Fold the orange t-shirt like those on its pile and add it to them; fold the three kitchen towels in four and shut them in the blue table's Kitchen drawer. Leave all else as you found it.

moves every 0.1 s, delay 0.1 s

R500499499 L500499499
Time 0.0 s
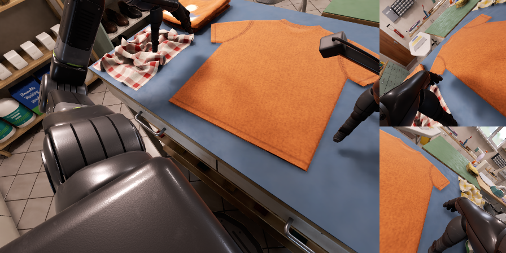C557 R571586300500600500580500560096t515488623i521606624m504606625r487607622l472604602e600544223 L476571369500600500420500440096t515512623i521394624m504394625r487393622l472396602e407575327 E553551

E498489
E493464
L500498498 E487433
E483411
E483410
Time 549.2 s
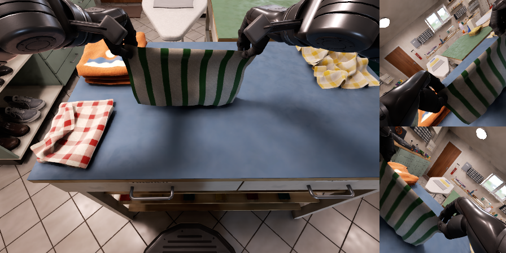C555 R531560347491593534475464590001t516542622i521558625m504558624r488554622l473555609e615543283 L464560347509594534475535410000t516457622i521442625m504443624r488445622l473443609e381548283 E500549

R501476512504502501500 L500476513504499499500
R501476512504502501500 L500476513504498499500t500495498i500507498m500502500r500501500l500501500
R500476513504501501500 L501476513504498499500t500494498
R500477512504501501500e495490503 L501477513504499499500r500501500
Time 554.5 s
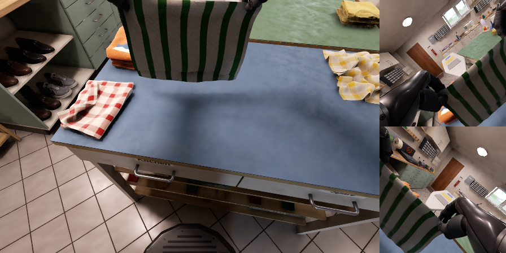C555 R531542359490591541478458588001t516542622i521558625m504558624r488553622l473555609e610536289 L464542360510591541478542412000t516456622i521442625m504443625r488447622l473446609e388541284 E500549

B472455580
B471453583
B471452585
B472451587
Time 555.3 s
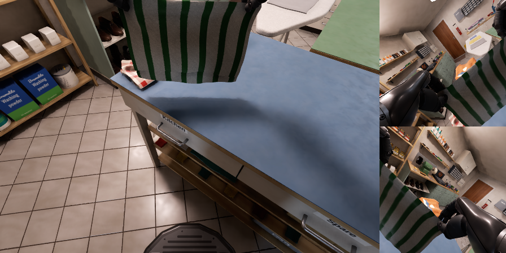C555 R531542360490591541478458588000t517542622i521558625m504558624r488553622l473555609e609536289 L464542360510591541478542412000t516456622i521442625m504443625r488447622l473446609e388541284 E500549

B475459573
B476462568
B479467560
Lt500493497r500501500l500501500 B481470554
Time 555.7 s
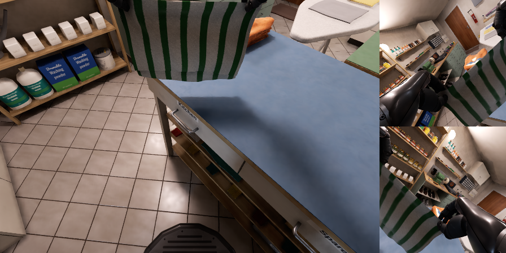C555 R531542360490591541478458588000t517542623i521558625m504558624r488553622l473555609e609536289 L464542360510591541478542412000t516457622i521443626m504444624r488447622l473446609e387542285 E500549

B484475545
B487480536
B490486527
B494491517
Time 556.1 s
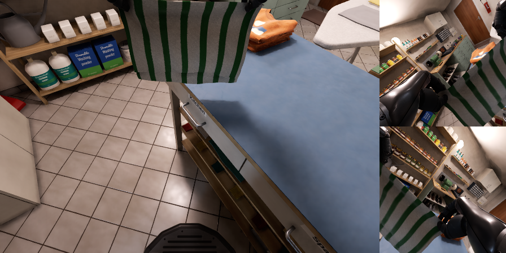C555 R531542360490591541478458588000t517542623i521558625m504558624r488553622l473555609e609536289 L464542360510591541478542412000t516457622i521443626m504444624r488448622l473446609e387541288 E500549

hold
hold
hold
B500500501
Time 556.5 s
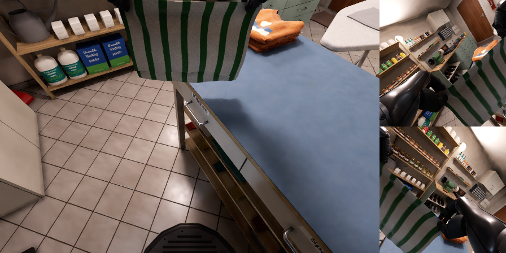C555 R531542360490591541478458588000t517542623i521558625m504558624r488553622l473555609e609536288 L464542360510591541478542412000t516457622i521443626m504444624r488448622l473446609e387541289 E500549

hold
hold
hold
hold
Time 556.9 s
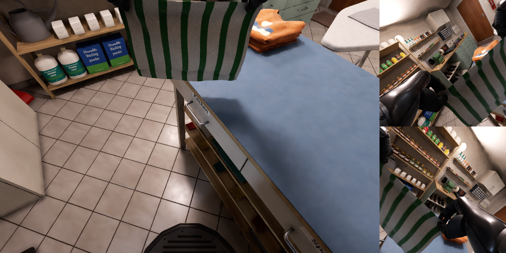C555 R531542359490591541478458588000t517542623i521558625m504558624r488553622l473555609e609536288 L464542360510591541478542412000t516457622i521443626m504444624r488448622l473446609e387541289 E500549

hold
hold
hold
hold
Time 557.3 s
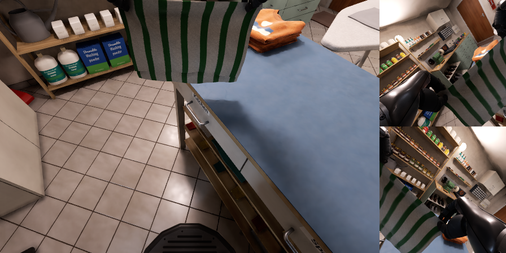C555 R531542360490591541478458588000t517542623i521558625m504558624r488553622l473555609e610536288 L464542360510591541478542412000t516457622i521443626m504444624r488448622l473446609e388541288 E500549

hold
hold
hold
hold
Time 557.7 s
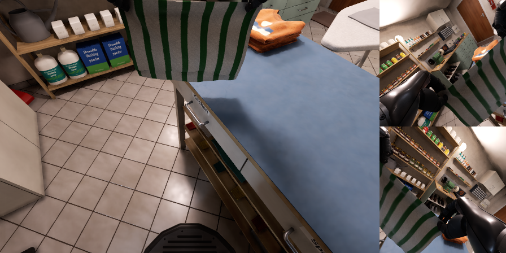C555 R531542360490591541478458588000t517542623i521558625m504558624r488553622l473555609e610536288 L464542360510591541478542412000t516457622i521443626m504444624r488448622l473446609e388541288 E500549

hold
hold
hold
hold
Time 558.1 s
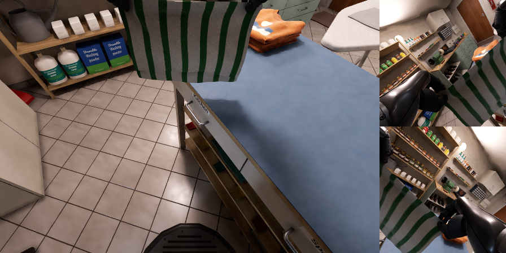C555 R531542360490591541478458588000t517542623i521558625m504558624r488553622l473555609e610536288 L464542360510591541478542412000t516457622i521443626m504444624r488448622l473446609e388541288 E500549

hold
hold
hold
hold
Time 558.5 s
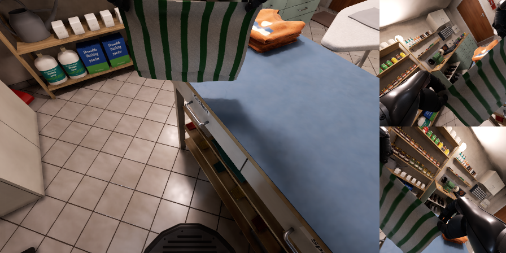C555 R531542360490591541478458588000t517542623i521558625m504558624r488553622l473555609e610536288 L464542360510591541478542412000t516457622i521443626m504444624r488448622l473446609e388541288 E500549

R506500508500499500500 L508500501500499500500
R512500518500498500500 L516501504500498500500
R518501525500498500500 L522502506500497500500
R518501524500497500500 L522502507500497500500
R517501523500497500500 L522502505501497500500
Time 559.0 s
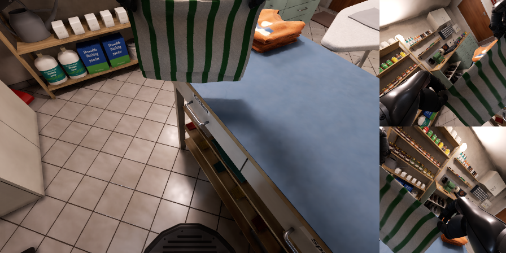C555 R536543367489591540476458588000t517542623i521558625m504558624r488553622l473555609e610538287 L470543362509591541480542411000t516457622i521443626m504444624r488448622l473446609e394541293 E500549

R516500523501497500500 L521502505501497500500
R516501523501497500500 L521502505500497500500
R515501524i500494498 L520502506500497500500
R515500524500498500500 L521502505500497500500
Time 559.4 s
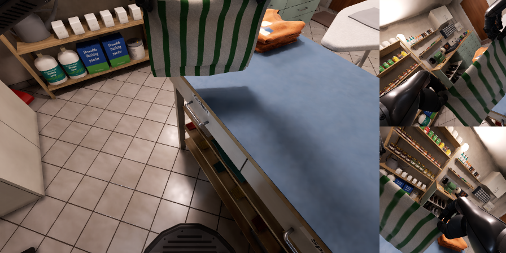C555 R542544376487591540472458586001t516542623i521557625m504558624r488553622l473555609e610540288 L478544364507591541484542411000t516457622i521443626m504444624r488448622l473446609e401540299 E500549

R515501524500497500500e496500504 L521502505501497500500e521494510
R516501523m501497499 L521502505501497500500
R516500523501497500500 L521501506501497500500
R516500523 L520502506500497500500
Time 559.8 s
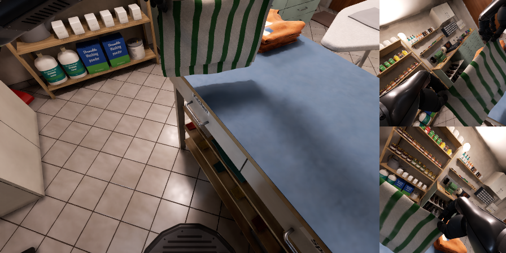C555 R548544386486591539470458586000t516542623i521557625m504558624r488553622l473555609e608541290 L487546367506590542487543410000t515457622i521443626m504444624r488448622l473446609e409538302 E500549

R516501524501497500500i500494498 L520502506500497500500
R516501524 L520502505500497499500
R515501524500497500500t500507497 L520502505500496499500
R515500523500498500500 L520502505500497500500
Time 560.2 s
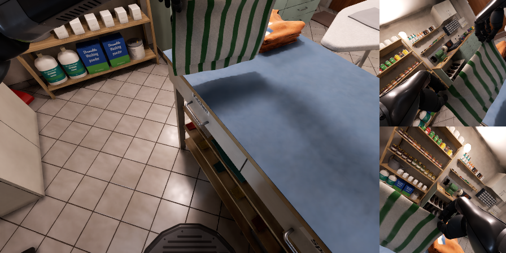C555 R555545396485591539466458584000t517542623i521557625m504557624r488553622l473555609e604542293 L495547369504591542491542410000t515457622i521443626m504444624r488448622l473446609e418538306 E500549

R514500522500497500500 L519502505500497500500
R509500514 L512501503
R504499506 L504500500501499500500
hold
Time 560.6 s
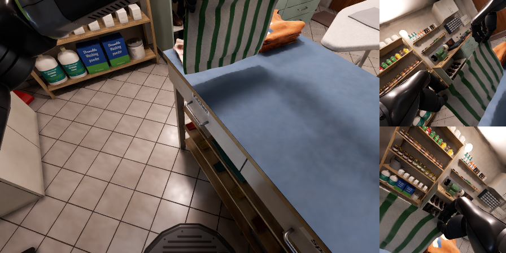C555 R559546403483591538464458583000t517542623i521557625m504557624r488553622l473555609e599542296 L501548371503591542494542409000t515457622i521443626m504444624r488448622l473446609e424537307 E500549

R499497498 L498498498
hold
hold
hold
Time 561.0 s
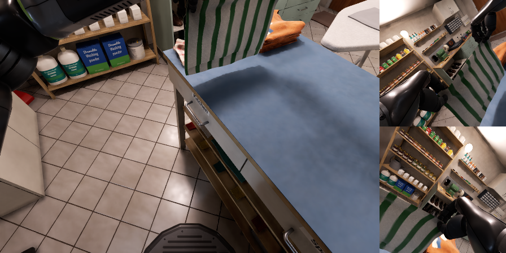C555 R559546403483591538464458583000t517542623i521557625m504557624r488553622l473555609e599542296 L501548372503590543494543410000t516457622i521443626m504444624r488448622l473446609e425537307 E500549

hold
hold
hold
hold
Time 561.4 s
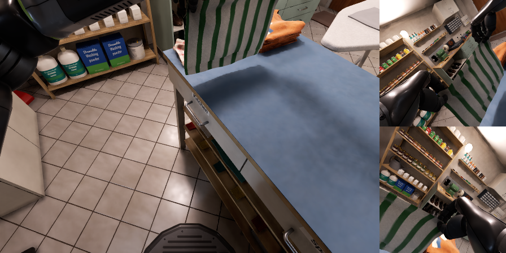C555 R559546403483591538464458583000t517542623i521557625m504557624r488553622l473555609e599542296 L501548372503590543494543410000t516457622i521443626m504444624r488448622l473446609e425537307 E500549

hold
hold
hold
hold
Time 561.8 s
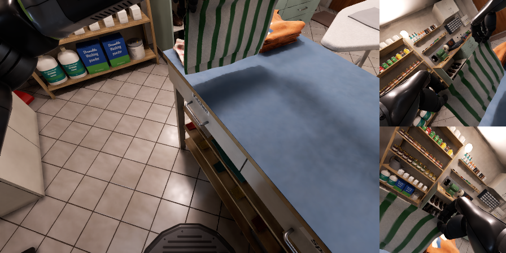C555 R559546403483591538464458583000t517542623i521557625m504557624r488553622l473555609e599542296 L501548372503590543494543410000t516457622i521443626m504444624r488448622l473446609e425538307 E500549

R497505498 L497506498
R496511497 L495514497
R495515497 L495519497e494509500
R496514497 L496517497e495508500
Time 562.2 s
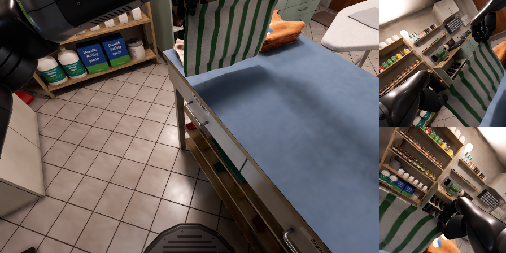C555 R559549403483591538464458583000t517542623i521557625m504557624r488553622l473555609e600544296 L500552371503590543494543410000t516457622i521443626m504444624r488448622l473446609e423540307 E500549

R497514496 L497516497e496507500
R499514495 L498516496
R501513494 L500514494499500500500
R502513493499500499500e507503495 L502513492498500500500
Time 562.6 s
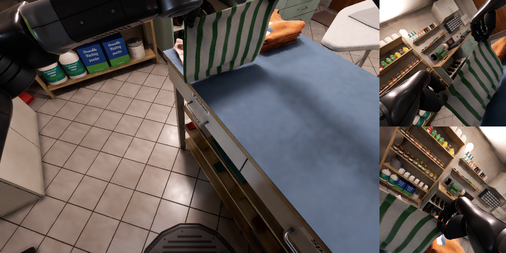C555 R558555402483591538464458583000t517542623i521557625m504557624r488553622l473555609e603547294 L500558370503590543494543410000t516457622i521443626m504444624r488448622l473446609e421543307 E500549

R504512490498500499500 L504512489497500500500
R506511487497500499500 L506512486497500500500
R507511484497500499500 L507511484497500500500
R508513484497500499500 L507511484
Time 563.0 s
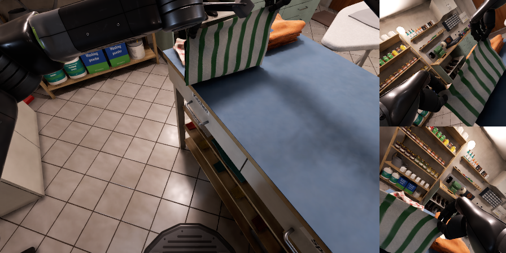C555 R560560398484592536463461584000t517542623i521557625m504557624r488553622l473555609e607548291 L502563366503592539494540408000t516457622i521443626m504444624r488448622l473446609e423545308 E500549

R507515484497500499500 L507513484497500500500
R507516484497500499500 L507515484497500500500
R508516483497500498500 L508517483497500500500
R508518482497500498500 L508517482497500500500e508505502
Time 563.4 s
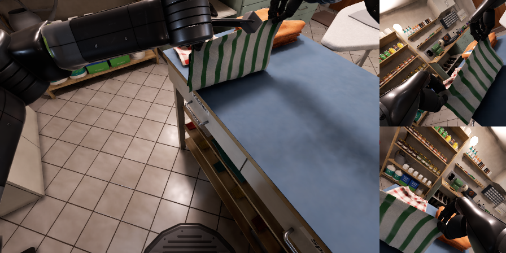C555 R563566392486593533463464586000t517541623i521557625m504557624r488553622l473555609e612551286 L505569360502593536494536407000t516457622i521443626m504444624r488448622l473446609e425548308 E500549

R509519481497500499500 L509519481496500501500e509505502
R509519481497500499500 L509520481496500501500
R510520480497500499500 L510521480497500500500
R510521480497500498500 L510521480497500500500
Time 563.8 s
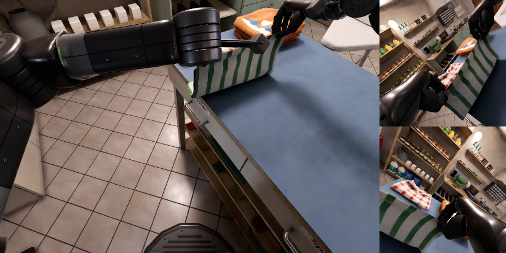C555 R567574385487595529462468587000t517541623i521557625m504557624r488553622l473555609e617553281 L509577353502595532494532405000t516457622i521443626m504444624r488448622l473446609e428551309 E500549

R511521480 L510521479497500500500
R510521480497500499500 L510521479497500500500
R511522479497500499500 L510522479497500500500
R510521479497500499500 L510521480497500500500e511509501
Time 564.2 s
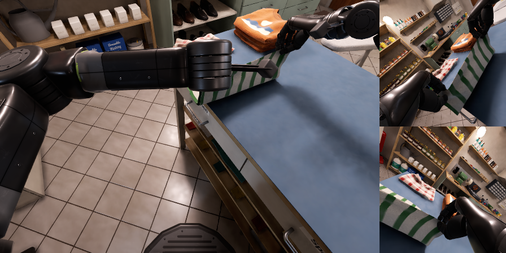C555 R572583377489596526462472588000t517541623i521557625m504557624r488553622l473555609e622556274 L513586345502596528494528404000t516457622i521443626m504444624r488448622l473446609e432556310 E500549

R510521480497500498500 L510521480497501501500
R509520481497500499500 L510519480497500500500
R509520481497500499500 L509519481496500500500
R509518482497500499500 L508518482496500500500
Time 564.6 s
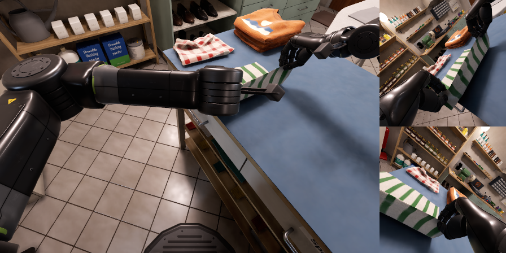C555 R576592370491597522462476589000t517541623i521557625m504557624r488553622l473555609e626558267 L518594338502597524494524403000t516457622i521443626m504444624r488448622l473446609e436560310 E500549

R508518483497500498500e507499486 L508517483
R508516484497500498500 L508515484497500500500
R507515486497500499500 L507513486497500500500
R506513487497500499500 L506511487497500500500
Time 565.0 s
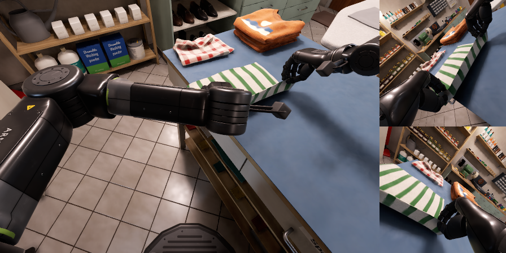C555 R579599363493598518461480590001t517541623i521557625m504557624r488553622l473555609e628558263 L521601332501598520494520402000t516457622i521443626m504444624r488448622l473446609e440564310 E500549

R504512489497499499500 L505509488497500501500
R504510489497499498500 L504507489497500500500
R504509491 L503506491497500500500
R503508492498500499500 L502505492
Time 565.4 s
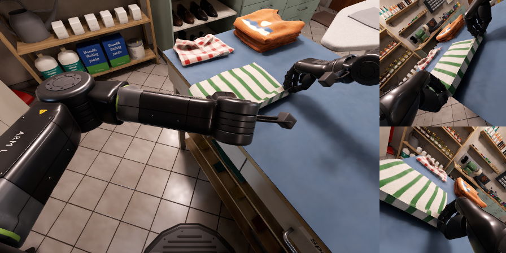C555 R581604359494599514460485591000t517541623i521557625m504557624r488553622l473555609e629558260 L523605327501599516494516401000t516457622i521443626m504444624r488448622l473446609e443567309 E500549

R502505495 L501503494498500500500
R500502497
hold
hold
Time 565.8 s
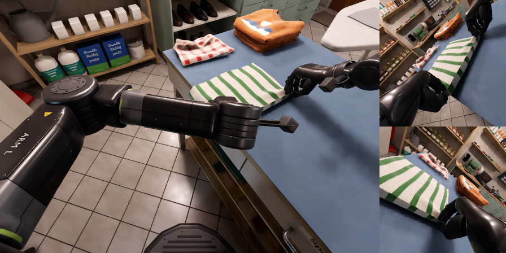C555 R582607357494599513460486591001t517541623i521557625m504557624r488553622l473555609e629559260 L524607326501599514494514401000t516457622i521442626m504444624r488448622l473446609e444568309 E500549

Rr500499499
hold
R500498498t500506498m500498500 L499499498t501494498r500499500l500499500
R501498496t499502499i499497499m500499500r500502500l499503500 L499499496t500499500i499504498m500500501r500497500l500497500
R502498494t499493501i500503500m500504500r500508500l499508500 L499498494t500509502i499498500m500495501r500493500l499491500
R502499494t498491502i500505501m500505501r500508500 L499498493t499511502i500496500m500494501r500490500l499491500
